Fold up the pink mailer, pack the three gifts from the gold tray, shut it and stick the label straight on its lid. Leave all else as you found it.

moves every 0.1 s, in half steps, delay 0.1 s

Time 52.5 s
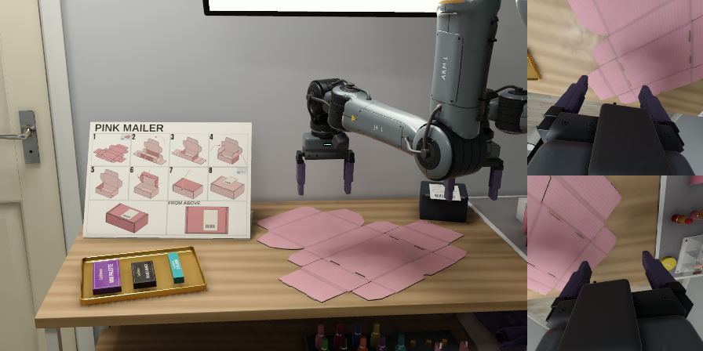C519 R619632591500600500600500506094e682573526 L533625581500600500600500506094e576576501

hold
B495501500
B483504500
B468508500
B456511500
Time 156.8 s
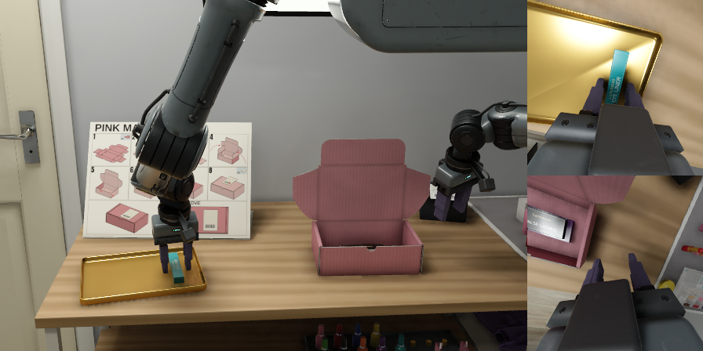C519 R603636577500595531586484549047e657569492 L451665568495598517597500526038e464568483

L500500500500500500497
hold
L500500500500500500497
hold
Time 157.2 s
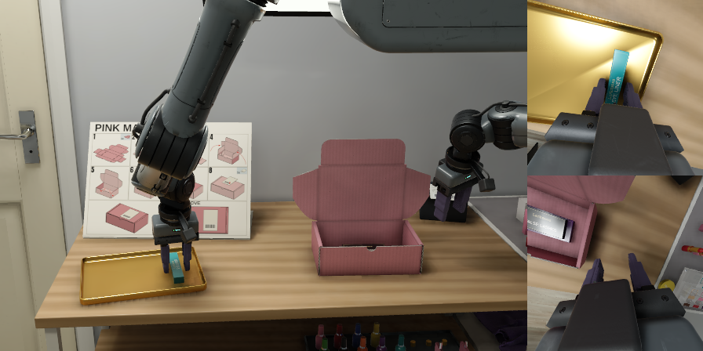C519 R603636577500595531586484549047e657569492 L450665568495598517597500526032e464568483

L500500500500500500497
hold
L500500500500500500497
hold
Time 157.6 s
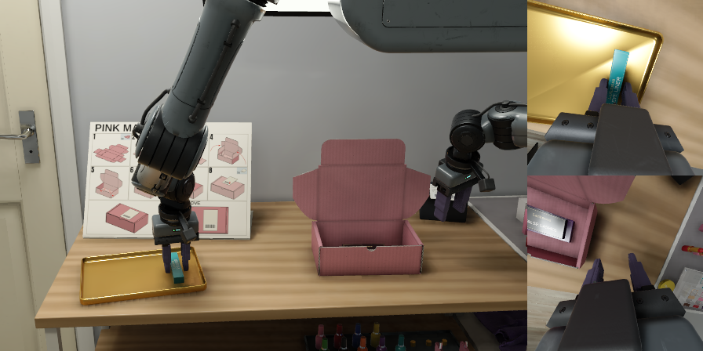C519 R603636577499595531586484549047e657569492 L450665568495598517597500526026e464568483

L500500500500500500497
hold
L500500500500500500497
hold
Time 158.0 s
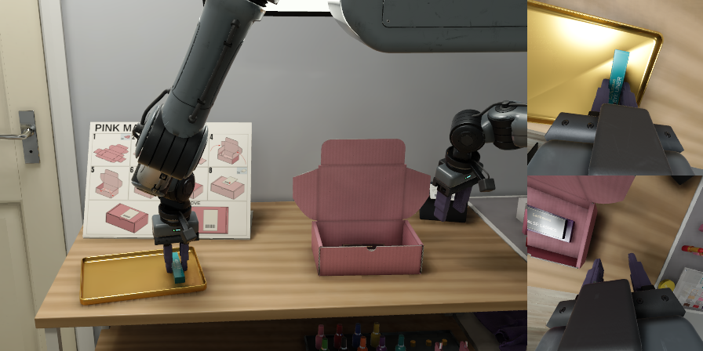C519 R603636577499595531586484549047e657569492 L450665568495598517597500526022e464568483

L500500500500500500497
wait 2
L500494500
L504472500500502500500
L512450501500506500500
L532442503500518500500
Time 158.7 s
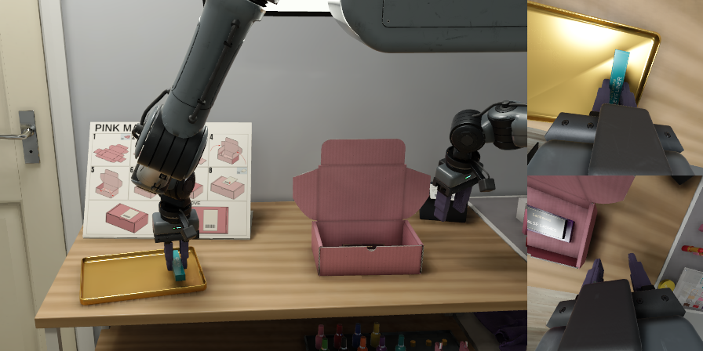C519 R603636577499595531586484549047e657569492 L452659568496598517597500524021e464568481

L558446509500532500500
L578460512498544500500
L589472514498550498500
L591476514500552498500
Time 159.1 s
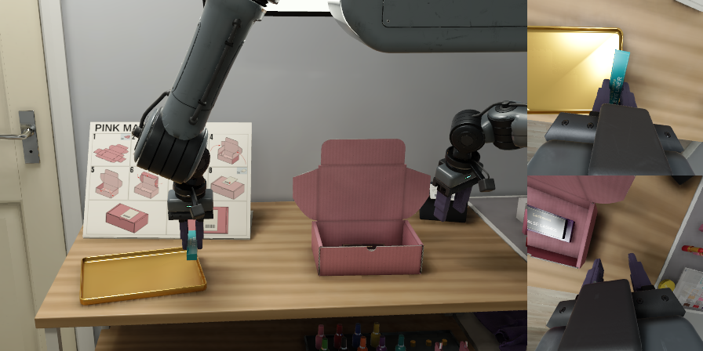C519 R603636577500595531586484549047e657569492 L468649571501599517600500493021e465568481

L592478512500552500500
L593478514500552500500
L593478514500552500500
L593478514500552500500
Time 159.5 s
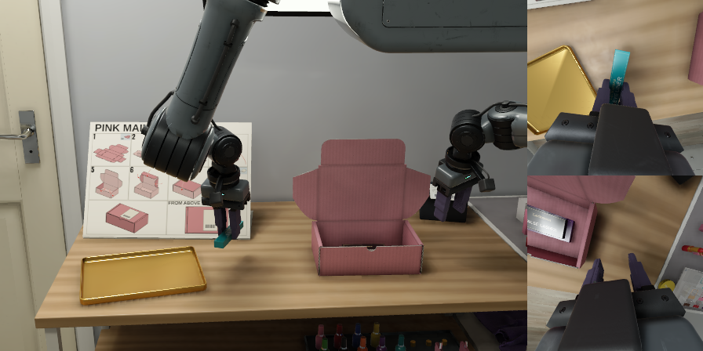C519 R603636577500595531586484549047e657569492 L486645573507598516591501459021e468569487

L594478512498552498500
L596478512498552498500
L598482513500552500500
L604490513500552500500
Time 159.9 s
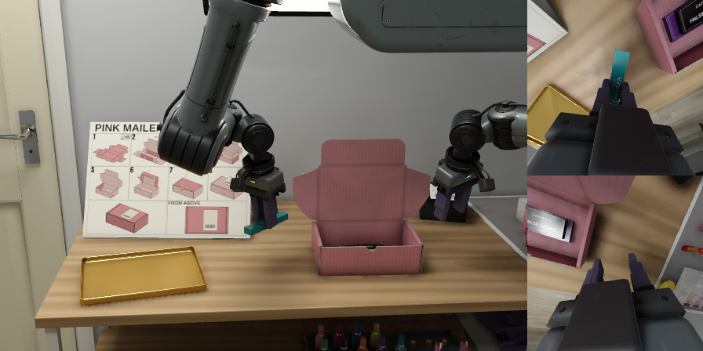C519 R603636577500595531586484549047e657569492 L509640576513599511563500423021e474570497

L612496513500552500500
L617498514500552500500
L617502514500552498500
L617504514500550498500
